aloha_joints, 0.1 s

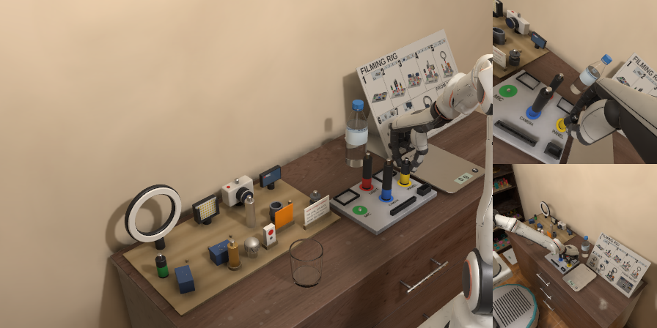R joints 46 21 103 34 44 -91, 556 -357 885, -1 0 -100, 100 1 -1, 8, tips 19 46 177, 24 87 178, 10 63 98, -14 59 88, -31 57 79. Torso joints 442. Base. Camera -320 829 1862, 67 -49 -55, -62 -78 -7
[0.806, 0.370, 1.804, 0.597, 0.760, -1.580, 0.06, 0.019, 0.046, 0.177, 0.024, 0.087, 0.178, 0.010, 0.063, 0.098, -0.014, 0.059, 0.088, -0.031, 0.057, 0.079, 0.442, 0.000, 0.000, 0.000]

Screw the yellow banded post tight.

[0.805, 0.369, 1.805, 0.594, 0.759, -1.576, 0.05, 0.022, 0.044, 0.177, 0.022, 0.089, 0.178, 0.010, 0.063, 0.098, -0.014, 0.059, 0.088, -0.030, 0.058, 0.079, 0.442, 0.000, 0.000, 0.000]
